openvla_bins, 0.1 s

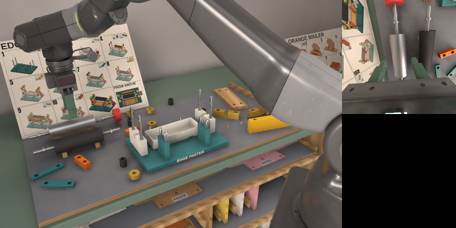R -289 -15 882, 3 88 48, 47 41 -78, 58. Base. Camera 1319, -4 -88 -48

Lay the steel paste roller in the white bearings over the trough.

128 132 130 128 128 128 135 128 128 128
